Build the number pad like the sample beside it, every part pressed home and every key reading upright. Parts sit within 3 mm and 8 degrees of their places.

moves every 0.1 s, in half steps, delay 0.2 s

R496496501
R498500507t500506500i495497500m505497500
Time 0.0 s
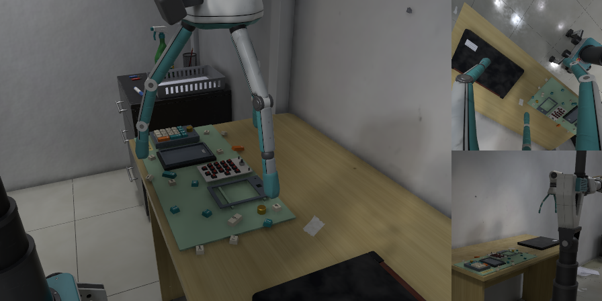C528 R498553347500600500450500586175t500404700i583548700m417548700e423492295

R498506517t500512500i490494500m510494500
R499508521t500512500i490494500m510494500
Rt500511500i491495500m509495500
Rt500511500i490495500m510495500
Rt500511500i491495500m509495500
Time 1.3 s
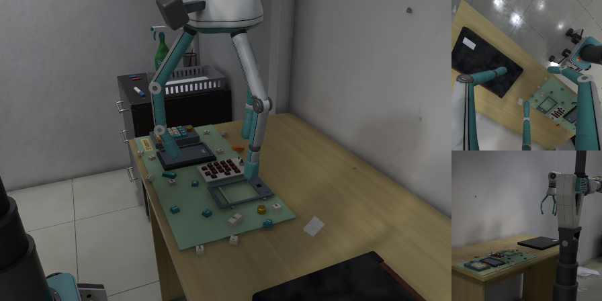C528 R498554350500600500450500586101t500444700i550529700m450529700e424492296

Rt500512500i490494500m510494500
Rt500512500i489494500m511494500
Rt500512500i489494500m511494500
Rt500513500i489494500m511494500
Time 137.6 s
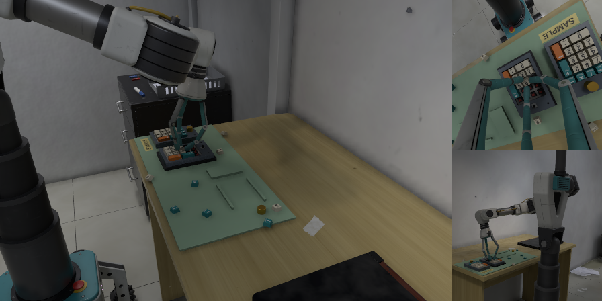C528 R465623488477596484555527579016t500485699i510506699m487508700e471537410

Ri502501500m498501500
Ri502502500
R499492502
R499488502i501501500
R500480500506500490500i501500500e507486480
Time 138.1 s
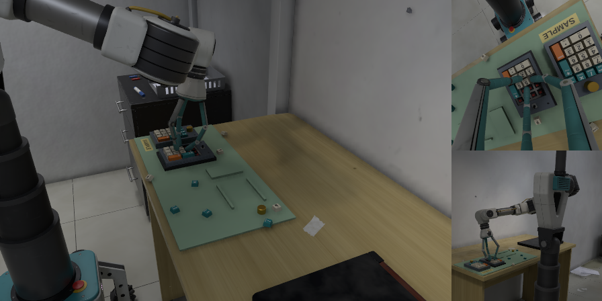C528 R465623488477596484555527579022t500482699i514508699m485509700e471537410

R501478496513500480500t500502501i499499501m503498500
R500478492521500470500t500504501i497498501m505497500
R497482488523500469500t500505500
R495486491520500474500t500506500i495497500m505497500
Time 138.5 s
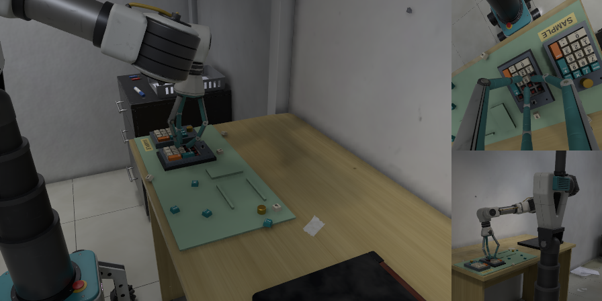C528 R466621488484598488557519580021t500483700i514508699m486508700e472535407

R497490495514500482500t500506500i495497500m505497500
R497494497508500490500t500505500i495497500m505497500
R498496501t500506500i495497500m505497500
R498498501501500498500t500506500i495497500m505497500
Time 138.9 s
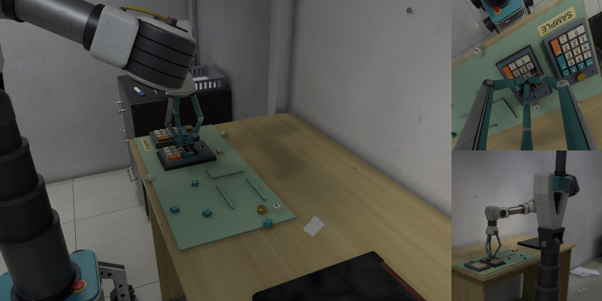C528 R467619487499600499559501581006t500491700i509505700m492505700e472535397

Rt500502499i498499499m503498499
R498498501t500506498i492496497m508495497
R496498501i492495497
R488504501m508495497
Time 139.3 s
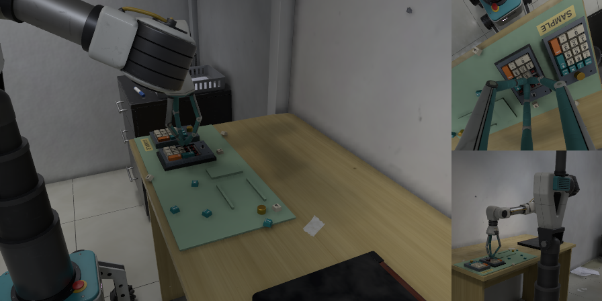C528 R467619487500600500559500581000t500494700i506503700m495503700e471535396

R480510501t500506498
R482512501i493496497
R488512501
R496510501
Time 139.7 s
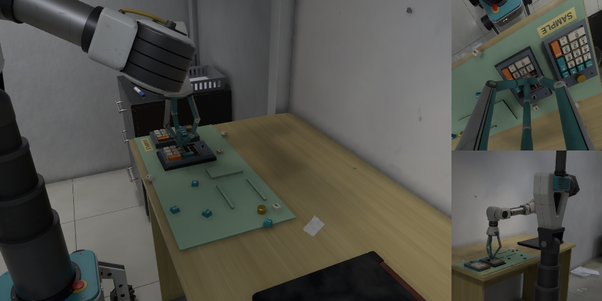C528 R465620487500600500559500581000t500495700i505503700m496503700e471536396

R498508501500502500500
R499502502500506500500
R496500501500510500500
R496502501498510501500
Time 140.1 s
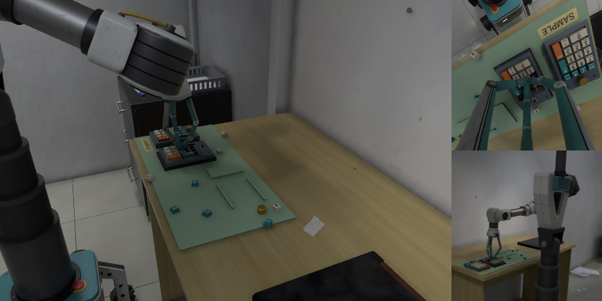C528 R464622487500600500559500581000t500495700i505503700m496503700e471537396

R498502501498508501500m507496497
hold
R498502501500502500500
R498506501
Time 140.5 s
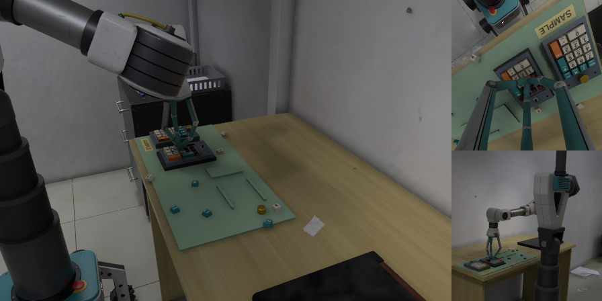C528 R464622487500600500563500577000t500495700i505503700m496503700e470538397

R498510501
R498520501
R498532501
R498538501
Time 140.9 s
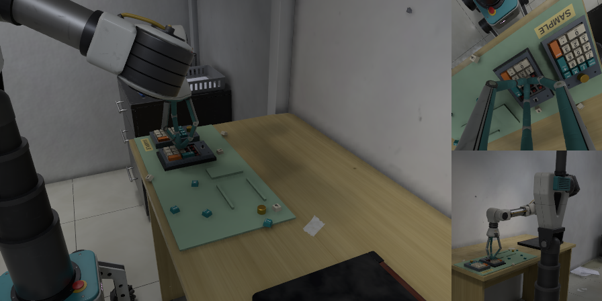C528 R464622487500600500564500577000t500495700i505503700m496503700e470538397

R498542501
R498544501
hold
hold
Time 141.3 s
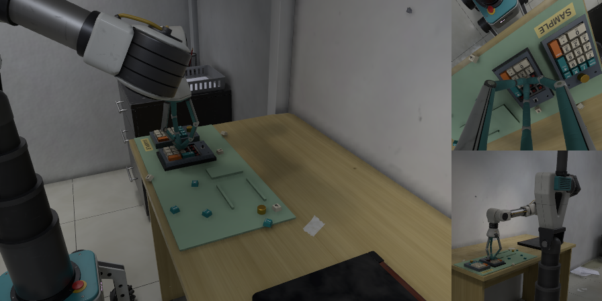C528 R464622487501600500564499577000t500494699i505502699m496502699e470539397

R498522499e498502494
R496504499e502494491
R496490499t500502499i498500499m503499499
R496482499t500493500i506504500m494503500
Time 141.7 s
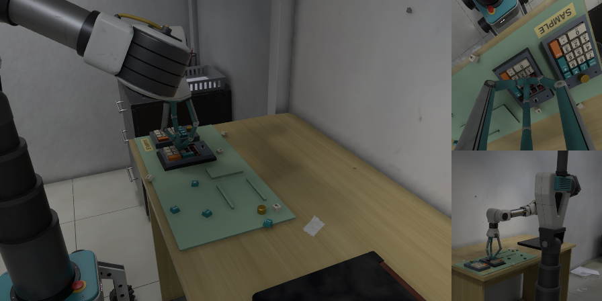C528 R464622487501600500564500577000t500494699i505502699m496502699e470539397

R490478492500496500500t500487500i511506500m489506500
R483480482500492500500t500488501i510506501m489506501
R465486462500482500500m493504500
R451488443502474499500t500498500m497502500
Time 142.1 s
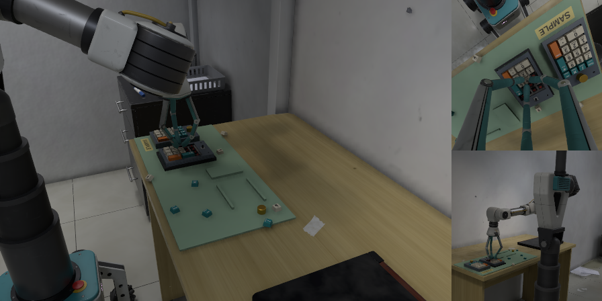C528 R464620486500600500563500578017t500485699i513507699m488507699e471537397

R434490424502464499500
R425490413500460500500
R419494408500456500500e482484418
R419498406498456501500
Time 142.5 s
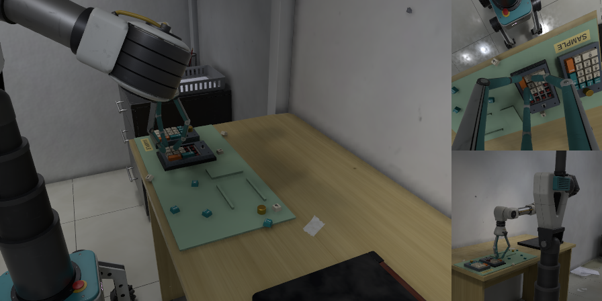C528 R455618476500600501549499587026t500481700i516509700m483510699e470536388

R423506413498458501500
R432516423498464501500
R450524443500472500500
R465526464500482500500
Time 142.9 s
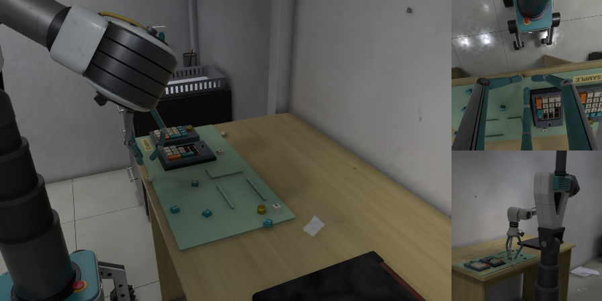C528 R442618460500600501525499597026t500481700i516509700m483510699e466534374

R481522482500490500500
R490516494
R498508501
hold
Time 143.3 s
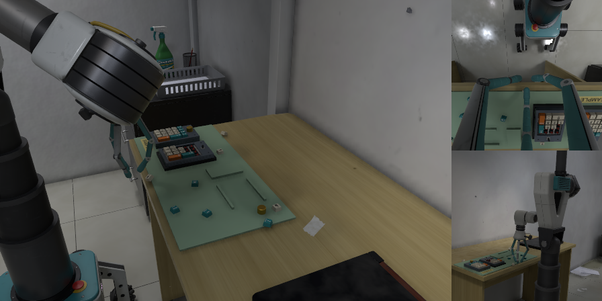C528 R436623453500600501514499599026t500481700i516509700m483510699e463536367

hold
hold
R496512499498500501500
R496526499
R495532497
